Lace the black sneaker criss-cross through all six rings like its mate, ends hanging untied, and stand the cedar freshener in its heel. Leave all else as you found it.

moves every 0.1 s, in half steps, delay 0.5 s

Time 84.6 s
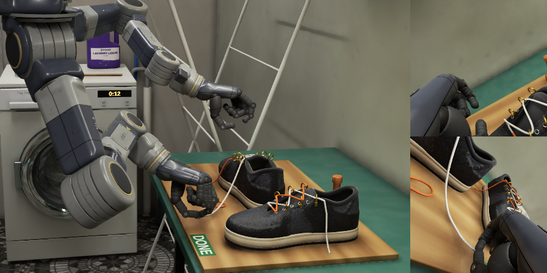C515 R500624556523594476597477501000t517541607i519552609m506545563r490543556l478542551e459586489 L524591627543589485410541484009t517470607i517435608m507457574r490460566l479461560e448533699

R500496500t501495499i500505498m500500504r500498507l501499502
Rt500490500i498512499m500497508r500498506l501498507
Rt500488502i498513501m500499509l500498505
R497500499t500492502i499508501r500500502l500499503
Rt500497499r500500502l500500502
Rt500500499m500500502r500500502
R497494499r500500502 L496498498502502499500
R499466503r500500502l501500501 L485492491508512494500
R500442512500498500500 L471486481515522490500
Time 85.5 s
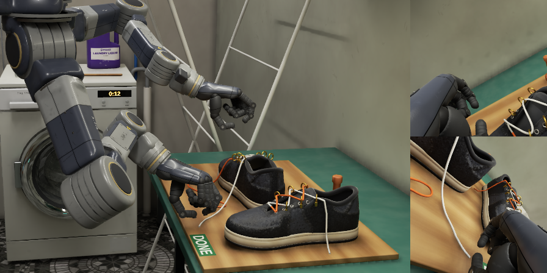C515 R501623556523594476597477501007t517531607i518564608m507543572r490540562l478539557e459586489 L524591627543589485410541484009t517470607i517435608m507457574r490460566l479461560e448533699

R502452539507488500500e520506523 L466484477518528488500
R506474568516478502500l500500501e520504523 L466484477518530488500
R510488584520472501500e518508524 L466484477518530488500
R512496590523472502500e517510525 L467484479518528488500
R512502588523472502500 L466484477518528488500
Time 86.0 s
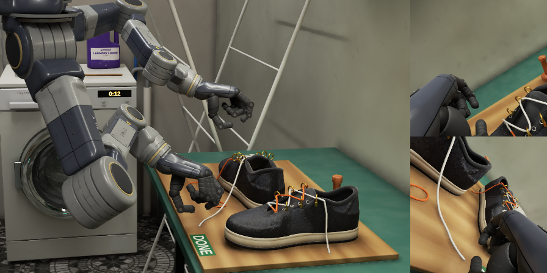C515 R501617557523595477597477502009t518530607i518565608m507543575r490540565l479539559e461587491 L521590624545588487411545495009t517470607i517435608m507457574r490460566l479461560e446531700

R510512577520474501500 L466482477518528488500
R505538547512484500500 L464484478518528488500
R500558519504494499500 L467484479517526489500e489474502
R499542503 L480490487510516493500e496476498
R499514498 L492498496503506498500e499492498
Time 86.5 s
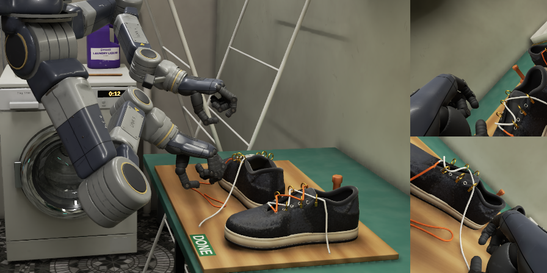C515 R504613580524597500595477522009t518530607i518565608m507543575r490540566l479539560e465589498 L512586618552585489420553528009t517470607i517435608m507457574r490460566l479461560e443526701

L499500498e500500500
Le500502500
hold
hold
R507512507t500504500i500496500
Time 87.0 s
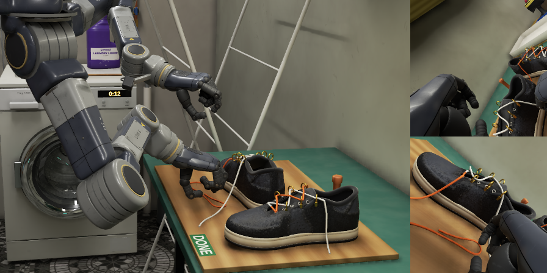C515 R505623587523597506593476527009t518530607i518565608m507543575r490540566l479539560e464590498 L506583614557582489431554549009t517470607i517435608m507457574r490460566l479461560e441520701

R515526516t500505500i500495500
R510530512502498499500i501495500
R502526503i501495500
R499514498i501495500
Rt500502500i500495500
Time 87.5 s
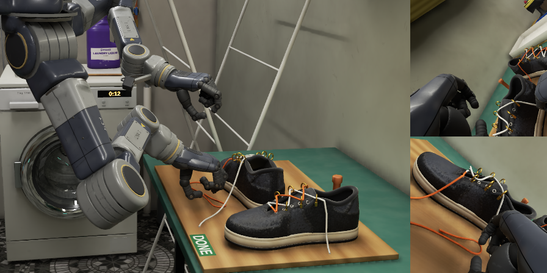C515 R506624588523597506593476527008t518530607i518564608m507543575r490540566l479539560e464590499 L506582614556582489431554548009t517470607i517435608m507457574r490460566l479461560e441521701

R502510499t500502500i500495499
Rt500503500i500495499
Rt501504500
Rt501504500i500498500
Rt501505500i500497500
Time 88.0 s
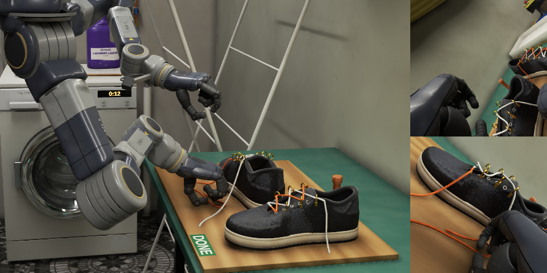C515 R507628590523597507593476528000t517535606i519555608m507543575r490540566l479539560e463591500 L506582614556582489431554548009t517470607i517435608m507457574r490460566l479461560e441521701

Ri501496499
R503506498t501505500 L500500500502502496500
R504502495500500500500t501505500 L498504494510506479500
R502492492500498500500t500505500 L497510488517510457500
R502472489503494501500t500505499e500492493 L497512485521512448500e505594504
R501448490504492502500t501506499e516472477 L498512487521510445500e505582497
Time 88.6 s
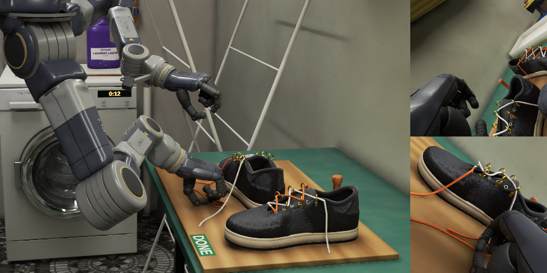C515 R506628590523597508593476528000t517537607i519551608m507543575r490540566l479539560e463591500 L506582614556582489431554548009t517470607i517435608m507457574r490460566l479461560e441521701

R506428487507486503500e526454466 L498516487520510446500e506576491
R513416487508480504500t501507498e522446457 L501518487518508447500e509568485
R519408485511476505500t501502498i500499499e520436451 L505520485520502451500e518562476
R523400485513472506500i500499499m500500499l500500499 L507520478522496454500
R523398487513474506500i500499498 L511516466527486465500
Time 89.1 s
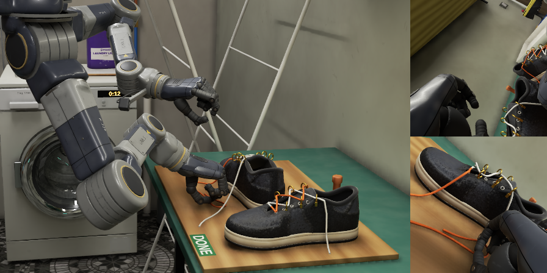C515 R508624589521597509592477530000t517540608i520550608m507543575r490540566l479539560e465588496 L507584612579561494454565561009t517470607i517435608m507457574r490460566l479461560e442540702

R522402493511478502500t501503498i500498498m500500498r500500499l500500499 L512510453531474475500
R516412499509484499500t500504497m500500497r500500498l500500498e518438481 L511506445534464487500
R511424502508492497500m500500497r500500497l500500497e517450489 L510502438537458497500
R508436504505496497500t501503498m500500497r500500497e517464496 L509498437537456505500
R508444504504500495500m500500497l501501498e517472503 L506498436537456509500e534564377
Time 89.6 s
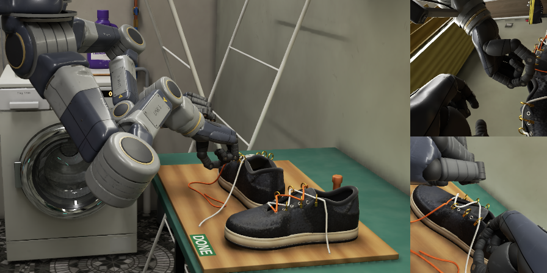C515 R513599585514597522585477547000t517541608i520552609m507543574r490540566l479539559e471569483 L510588608598520502486564576009t517470607i517435608m507457574r490460566l479461560e447558695

R506450506503502493500r500501498e516476506 L507498438538456514500e533544368
R504454507503504493500e517478508 L508496440537458516500e530526363
R503456508501504494500t501502498 L506494441537460519500e528506361
R503460508501504494500 L506494443532464520500e522490370
R502476506 L501494466519478514500
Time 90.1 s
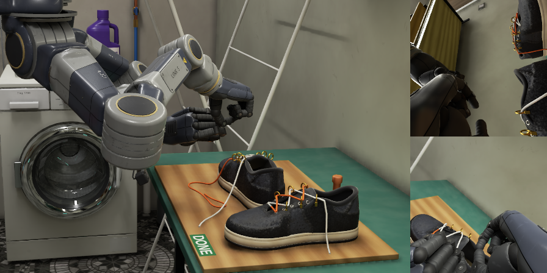C515 R517577585513595529579472554000t517541607i519552608m507543570r490540562l478539556e476556481 L513589593591507542459537583009t517470607i517435608m507457574r490460566l479461560e457580667

R498492504499500498500i501499499 L498496489
hold
hold
Rt500502499
hold
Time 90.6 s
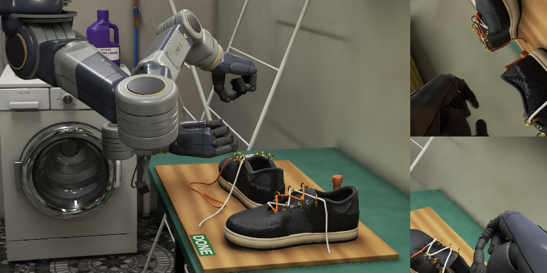C515 R519565587519593531579467551000t517541606i519552608m507543569r490541561l479540555e480550483 L515588578568501574426501567009t517470607i517435608m507457574r490460566l479461560e463582634

R499500498 L496498498
hold
hold
hold
R497522495492496513500t500500499i500500499 L500508533502520496500
